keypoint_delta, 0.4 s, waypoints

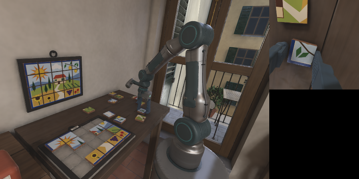R 80 456 856, -6 100 4, -81 -7 58, 61. Base. Camera 1332, 4 35 94, 99 -10 0

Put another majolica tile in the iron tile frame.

R500500500492499507508500495 B500500500
